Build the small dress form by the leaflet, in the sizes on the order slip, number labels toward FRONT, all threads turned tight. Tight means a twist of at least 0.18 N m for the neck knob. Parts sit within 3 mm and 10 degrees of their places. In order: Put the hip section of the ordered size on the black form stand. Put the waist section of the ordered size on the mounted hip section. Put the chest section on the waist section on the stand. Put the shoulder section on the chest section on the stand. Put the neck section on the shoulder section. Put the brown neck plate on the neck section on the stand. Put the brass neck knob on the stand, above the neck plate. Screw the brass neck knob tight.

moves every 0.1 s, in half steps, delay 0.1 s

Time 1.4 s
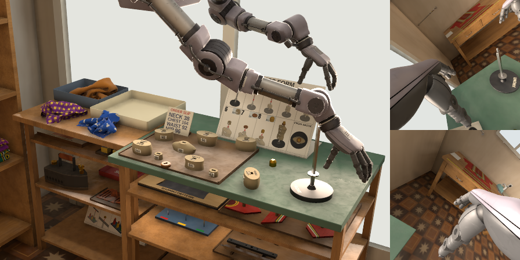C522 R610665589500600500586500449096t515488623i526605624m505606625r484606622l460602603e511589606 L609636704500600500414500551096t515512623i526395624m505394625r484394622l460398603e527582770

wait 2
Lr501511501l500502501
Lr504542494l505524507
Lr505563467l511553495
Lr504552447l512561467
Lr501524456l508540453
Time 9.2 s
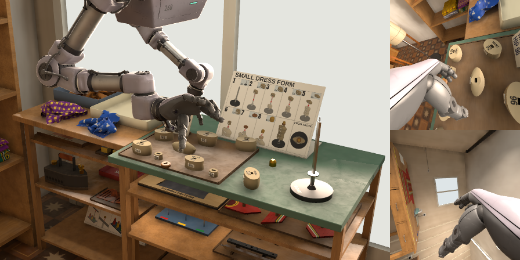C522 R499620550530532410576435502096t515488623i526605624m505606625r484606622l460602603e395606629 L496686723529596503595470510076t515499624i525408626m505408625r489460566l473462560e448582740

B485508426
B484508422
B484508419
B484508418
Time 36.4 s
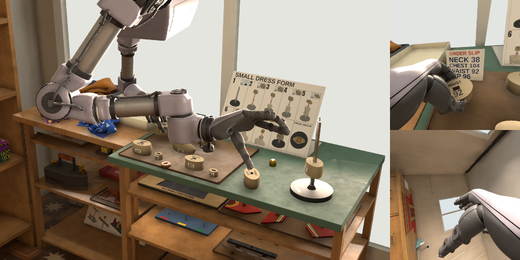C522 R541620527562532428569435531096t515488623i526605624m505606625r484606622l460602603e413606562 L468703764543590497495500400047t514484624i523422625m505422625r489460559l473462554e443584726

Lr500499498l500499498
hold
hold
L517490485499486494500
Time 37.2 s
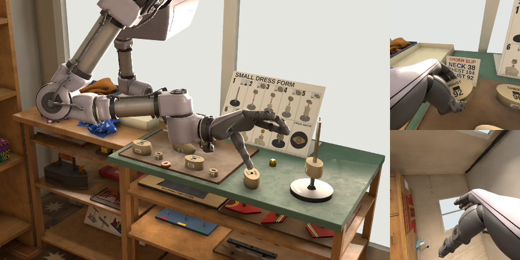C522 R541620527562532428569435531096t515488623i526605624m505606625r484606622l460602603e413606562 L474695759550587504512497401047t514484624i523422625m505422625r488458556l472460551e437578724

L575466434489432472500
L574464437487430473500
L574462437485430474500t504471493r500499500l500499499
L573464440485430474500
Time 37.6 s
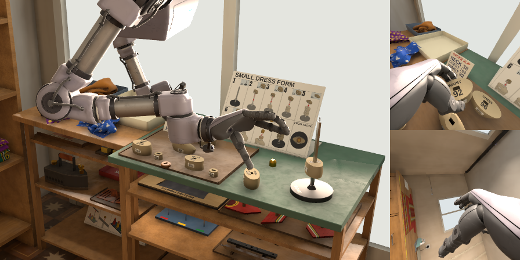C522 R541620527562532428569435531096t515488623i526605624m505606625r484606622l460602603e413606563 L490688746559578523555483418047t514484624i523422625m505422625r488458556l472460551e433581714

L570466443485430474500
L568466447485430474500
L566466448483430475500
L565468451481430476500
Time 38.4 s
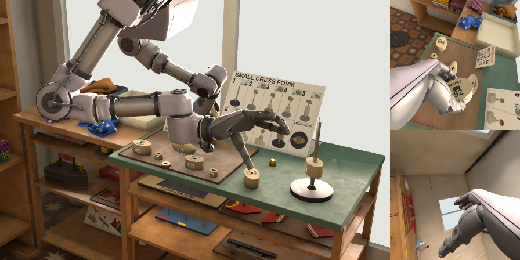C522 R541620527562532428569435531096t515488623i526605624m505606625r484606622l460602603e413606562 L517673725541570559584446506047t515484624i523422625m505422625r488457556l472460550e447601707

L564474462480430481500
L563476460480430481500
L564476462480430483500
L564476462479430484500
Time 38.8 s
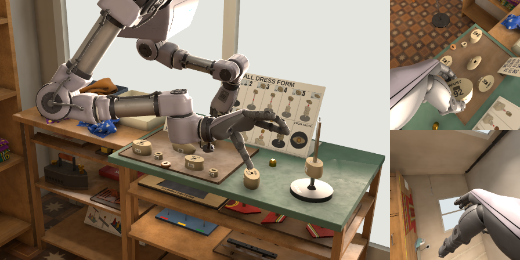C522 R541620527562532428569435531096t515488623i526605624m505606625r484606622l460602603e413606562 L529668716520575564561440552047t515484624i523422625m505422625r488457556l472460550e462605717

L566476461476430483500
L570476461474428484500
L569478459474428484500
L574476460474428484500
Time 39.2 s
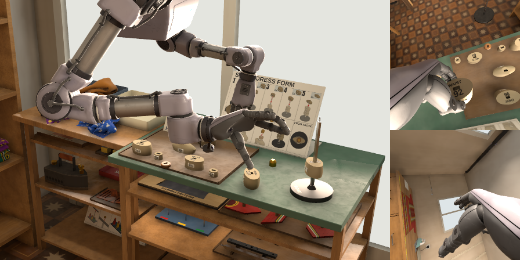C522 R541620527562532428569435531096t515488623i526605624m505606625r484606622l460602603e413606562 L541663707498583555520446582047t515484624i523422625m505422625r488457556l472460550e479599734

L576474459472428485500
L577472458471428487500
L581470456471428487500
L586468453471426487500
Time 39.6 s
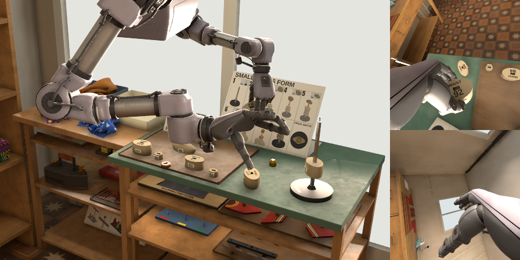C522 R541620527562532428569435531096t515488623i526605624m505606625r484606622l460602603e413606562 L555658697484592534472462588047t516484624i523422625m505422625r488457556l472460550e491590744

L589466454470426488500
L589462454470428488500
L594458452471428490500
L596454451469430491500
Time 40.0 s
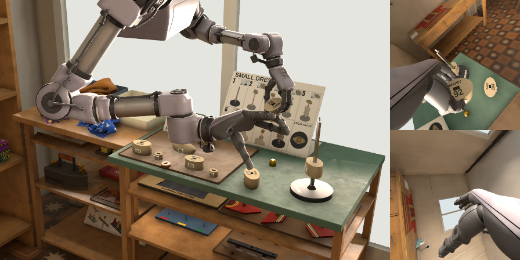C522 R541620527562532428569435531096t515488623i526605624m505606625r484606622l460602603e413606562 L573650686480598505429482568047t516484624i523422625m505422625r488457556l472460550e496592743

L598450450469430491500
L598444454471430494500
L597442453470432497500
L599442456470434497500
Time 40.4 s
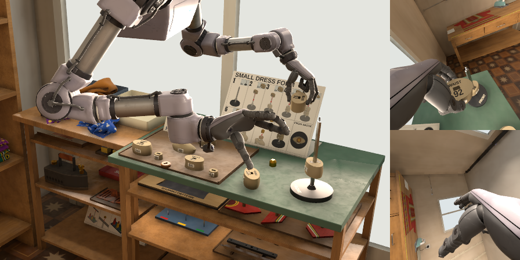C522 R541620527562532428569435531096t515488623i526605624m505606625r484606622l460602603e413606563 L592640675489596476404497528047t516484624i523422625m505422625r488457556l472460550e501606728

L592452460472440498500
L558494474484460499500t502470493
L526538490495482498500
L504544503
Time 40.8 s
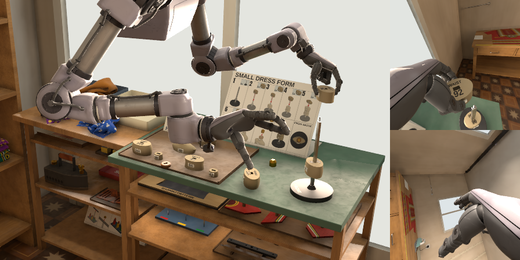C522 R541620527562531428569435531096t515488623i526605624m505606625r484606622l460602603e413606563 L610631665503590456401499490047t515484624i523422625m505422625r488457556l472460550e510617706

hold
L501502502
hold
hold
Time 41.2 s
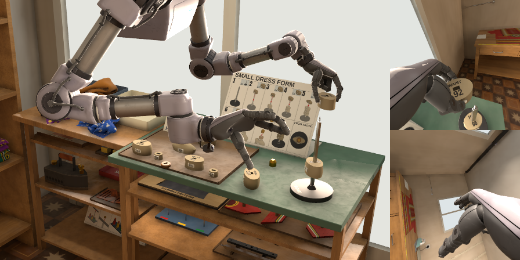C522 R541620527562532428569435531096t515488623i526605624m505606625r484606622l460602603e413606562 L611637666505590457401500488047t515484624i523422625m505422625r488457556l472460550e508618703

hold
L489500486
L479502470
L471506459500502500500
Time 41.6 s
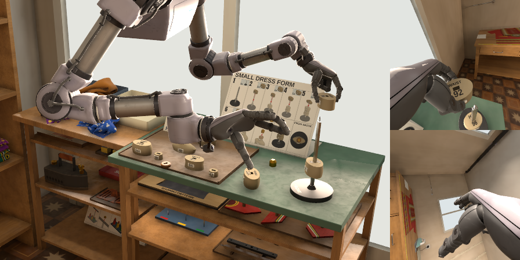C522 R541620527562532428569435531096t515488623i526605624m505606625r484606622l460602603e413606562 L610637665505590457401500488047t515484624i523422625m505422625r488457556l472460550e507619702

L474508460
L479510470
L486514480
L494514492
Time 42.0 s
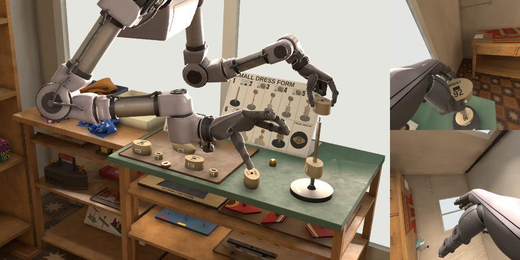C522 R541620527562532428569435531096t515488623i526605624m505606625r484606622l460602603e413606563 L605638657505590457401500489047t515484624i523422625m505422625r488457556l472460550e502622691

L499516498
L500518500
L500520500
L500520500
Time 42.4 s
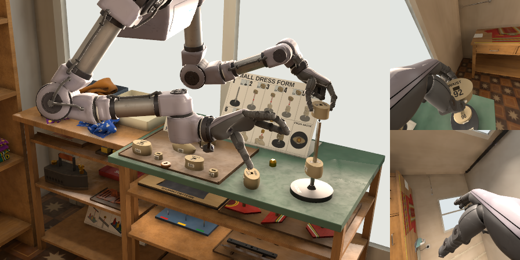C522 R541620527562532428569435531096t515488623i526605624m505606625r484606622l460602603e413606562 L604642656505590457401500489047t515484624i523422625m505422625r488457556l472460550e500623689

L500520500
L500516500
L500514500
L500512500
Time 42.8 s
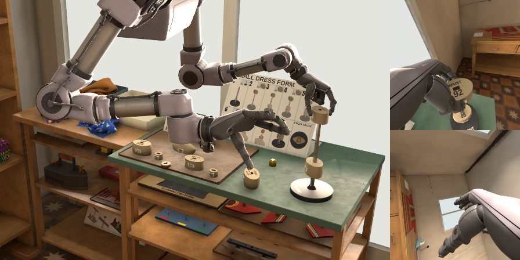C522 R541620527562532428569435531096t515488623i526605624m505606625r484606622l460602603e413606562 L604646656504590457401500489047t515484624i523422625m505422625r488457556l472460550e499623688

L500510500
L500508500
hold
L500500500
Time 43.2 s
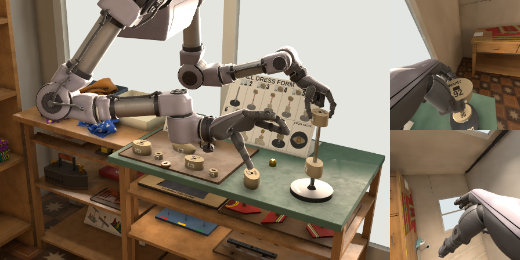C522 R541620527562532428569435531096t515488623i526605624m505606625r484606622l460602603e413606562 L604648656505590457401500489047t515484624i523422625m505422625r488457556l472460550e498623688

hold
L500502500
L500520500
L500542500
L498566501
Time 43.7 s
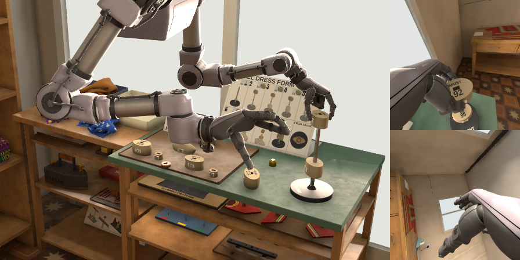C522 R541620527562532428569435531096t515488623i526605624m505606625r484606622l460602603e413606562 L604651656505590457401500489047t515484624i523422625m505422625r488457556l472460550e498623688

L498580501
L498588501
L500590500
L500588500500500500500
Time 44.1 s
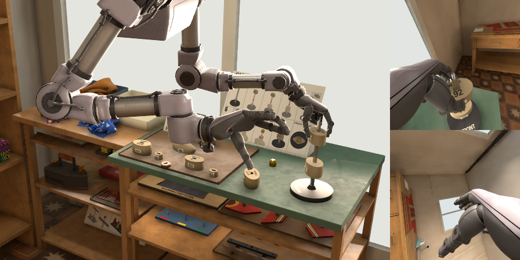C522 R541620527562532428569435531096t515488623i526605624m505606625r484606622l460602603e413606562 L604667656504590457401500489047t515484624i523422625m505422625r488457556l472460550e496623686

L500580500
L498562501
L500544500t501477495i499511498m500512497
L500522500t500492499i500504500m500504499
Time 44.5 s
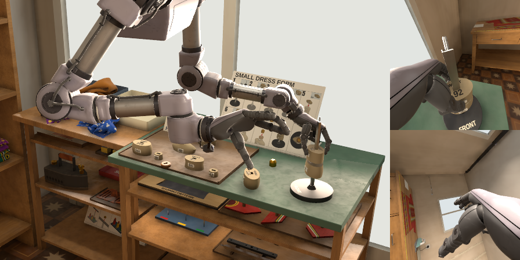C522 R541620527562532428569435531096t515488623i526605624m505606625r484606622l460602603e413606562 L604682656504590456401499489047t515484624i523422625m505422625r488457556l472460550e498623684

Lt500501500i500499500m500499500
hold
Li500499500m500499500
Lt500501500i500499500
Lt500502500i500497500m500497500
Lt500507500i501493500m500493500r500501503l500501502
Lt500508500i501493500m500492500r500502506l501502505
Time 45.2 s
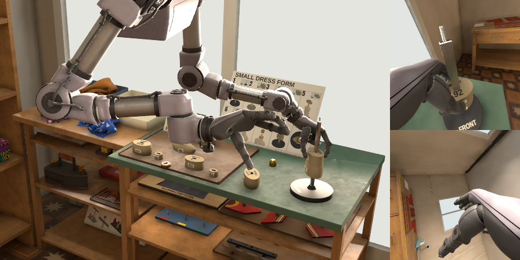C522 R541620527562532428569435531096t515488623i526605624m505606625r484606622l460602603e413606562 L604684656504590457401500489053t515487625i524419625m505419625r488457556l472460550e498623684

Lt500505500i500496500m500496500r500503507l501502506
Lr500501506l501502506
Lr500500504l500501504
Lr500500503
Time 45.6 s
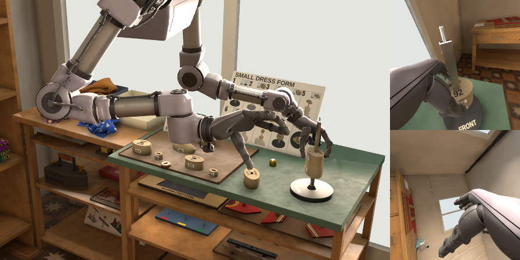C522 R541620527562532428569435531096t515488623i526605624m505606625r484606622l460602603e413606562 L604684656504590457401500489066t515494625i524413625m505413625r489460563l473462557e498623684

Ll500500501
Lt500499500l500500501
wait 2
L496472515t500504500i500496500m500496500
L492440533t500505500i500495500m500495500
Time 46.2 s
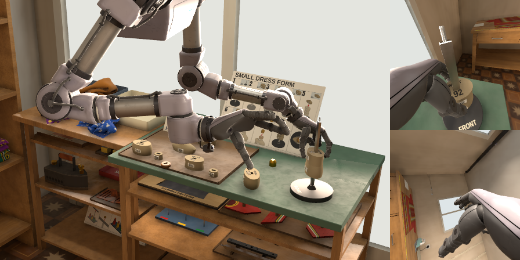C522 R541620527562532428569435531096t515488623i526605624m505606625r484606622l460602603e413606562 L604684656504590457401500489065t515493624i524413625m505413625r489460566l473463559e498623684

L482416554m500495500
L466414559500502500500
L441432558
L419460553500504500500
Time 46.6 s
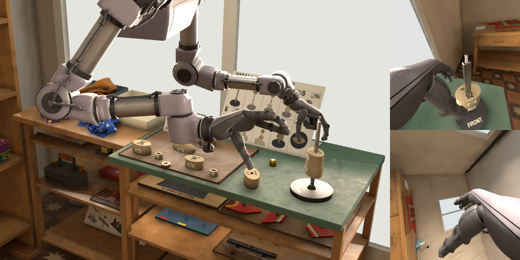C522 R541620527562532428569435531096t515488623i526605624m505606625r484606622l460602603e413606562 L600669665505590457401500489075t515498625i525408625m505408626r489460566l473463559e493621697

L406502535
L402538519498504501500
L403566503498504501500
L408580498500504500500
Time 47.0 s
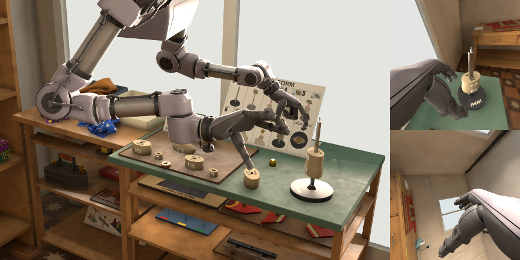C522 R541620527562532428569435531096t515488623i526605624m505606625r484606622l460602603e413606562 L582667673504590457400500492075t515498625i525408625m505408625r489460566l473463559e476614711

L415588490500504500500
L421590488
L429590486500502500500
L435592485500502500500
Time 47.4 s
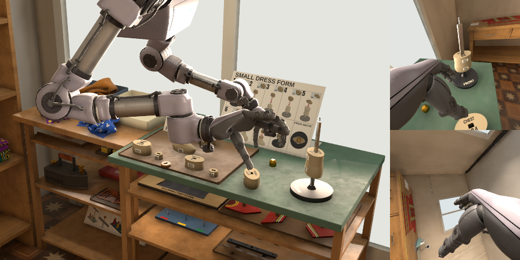C522 R541620527562532428569435531096t515488623i526605624m505606625r484606622l460602603e413606562 L564684672503590457400500494075t515498625i525408625m505408625r489460566l473463559e463612704

L449578487500502500500
L466562490500502500500
L484534494
hold
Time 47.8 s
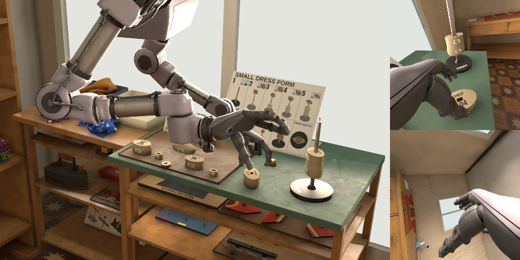C522 R541620527562532428569435531096t515488623i526605624m505606625r484606622l460602603e413606562 L553701669502590457400500495075t515498625i525408625m505408625r489460566l473463559e460613697

hold
hold
hold
L498512501
L498526501
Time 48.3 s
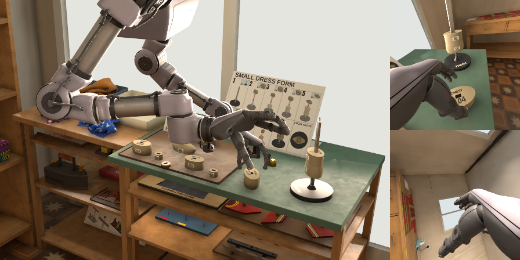C522 R541620527562532428569435531096t515488623i526605624m505606625r484606622l460602603e413606562 L552702669502590457400500496075t515498625i525408625m505408625r489460566l473463559e461613696

L498534501
L500532500
L498530501
L500524500t500499500i500502500m500502500
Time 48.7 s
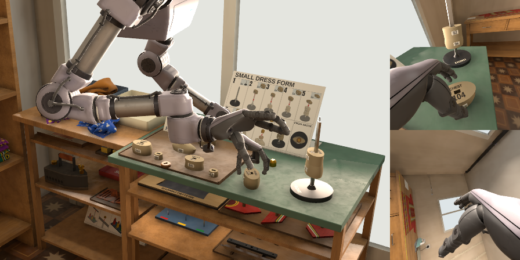C522 R541620527562532428569435531096t515488623i526605624m505606625r484606622l460602603e413606562 L552708669502590457400500496075t515498625i525408625m505408625r489460566l473463559e464615695

Lt500496500i499505500m500505500
L500504500t500492500i499509500m500508500
Lt500489500i499510500m500510500
Lt500489500i499511500m500511500
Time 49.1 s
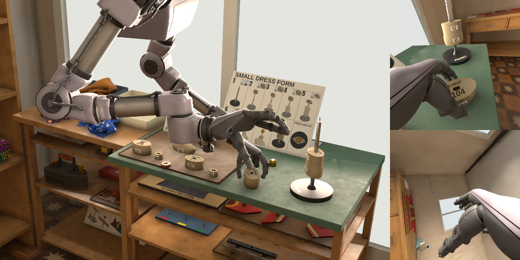C522 R541620527562532428569435531096t515488623i526605624m505606625r484606622l460602603e413606562 L552711669502590457400500496067t515495625i524413625m505412626r489460566l473463559e465616695

Lt500490500i499510500m500511500
Lt500501500i500501500m500501500
Lt501489499i500503500m500504499r500500499l500500499
Lt502477496i499508499m500508497r500500497l500500497
Lt502469494i499513498m500513496
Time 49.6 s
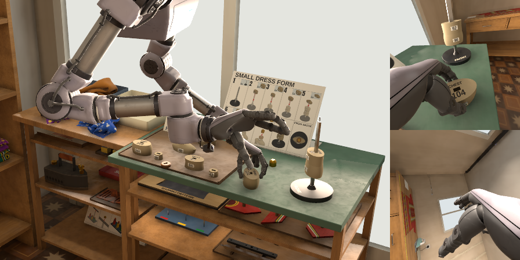C522 R541620527562532428569435531096t515488623i526605624m505606625r484606622l460602603e413606562 L552711669502590457400500496055t515490625i523420626m505419626r489460566l473463559e465616695

Lt502471494r500500497
L500492500t502470494i499517497m500517496r500500497l500500498
L500482500t503470494l500500498
L500470500r500500497l500500498
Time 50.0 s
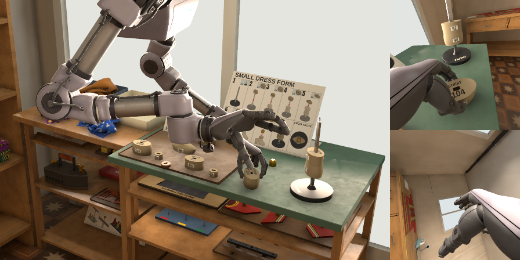C522 R541620527562532428569435531096t515488623i526605624m505606625r484606622l460602603e413606562 L552711669502590457400500496052t514487624i523420625m505419625r489460562l473463556e465616695

L500458500i499515497m500516496r500499497l500500498
L500450500
L500450500r500499498l500499498
L500468500
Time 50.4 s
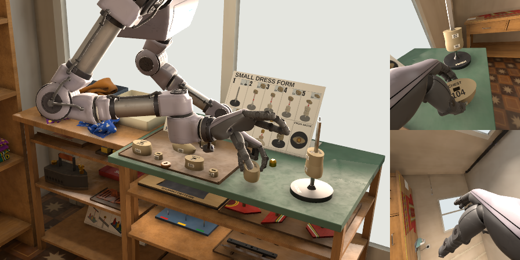C522 R541620527562532428569435531096t515488623i526605624m505606625r484606622l460602603e413606562 L552703669502590457400500496052t514487624i523421625m505420625r488459558l473463554e461613696

L500488500i499515498r500499498l500499498
hold
hold
L506464499t504469493r500499499l500499499
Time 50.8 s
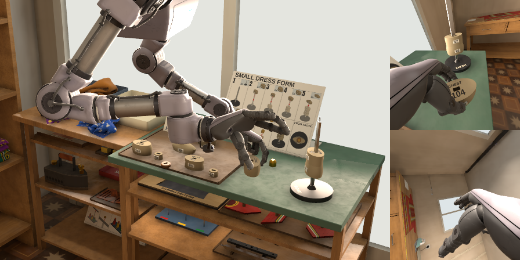C522 R541620527562532428569435531096t515488623i526605624m505606625r484606622l460602603e413606562 L552699669502590457400500496052t514487624i523421625m505420625r488458556l473461552e459612697

L513424500
L527394500
L539386499
L556382495498498501500
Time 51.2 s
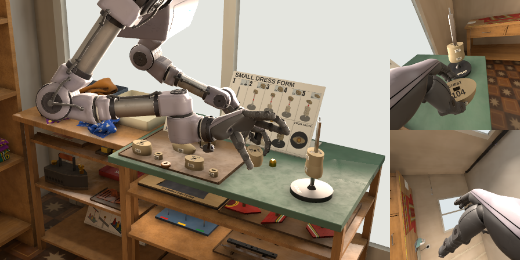C522 R541620527562532428569435531096t515488623i526605624m505606625r484606622l460602603e413606562 L555686669502590457400500496052t515487624i523421625m505420625r488457555l472461551e456610700

L564390495
L576390496500498500500
L581398496500498500500
L586402494500496500500
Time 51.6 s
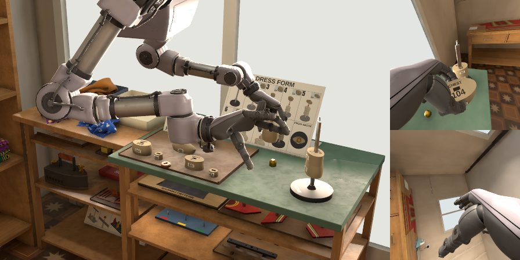C522 R541620527562532428569435531096t515488623i526605624m505606625r484606622l460602603e413606562 L567663668502590457400500494052t515487624i523421625m505420625r488457555l472460551e463611707

L590404494
L595410494500496500500
L600416496
L606428495500496500500
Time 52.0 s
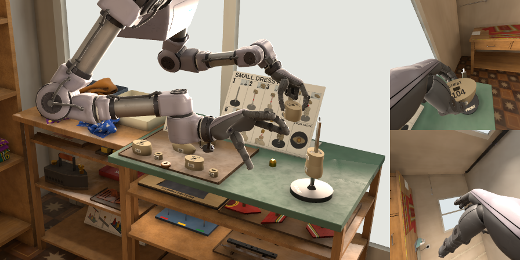C522 R541620527562532428569435531096t515488623i526605624m505606625r484606622l460602603e413606562 L586643667503590457400499492052t515487624i523421625m505420625r488457555l472460551e483615712

L608442494500496500500
L589478495
L562510494499498498500
L530520498
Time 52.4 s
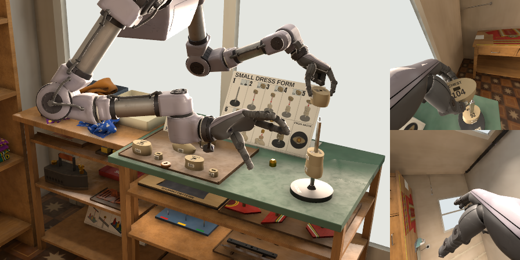C522 R541620527562532428569435531096t515488623i526605624m505606625r484606622l460602603e413606562 L607632666504590456401499490052t515487624i523421625m505420625r488457555l472460551e507617708

hold
hold
hold
L489502486
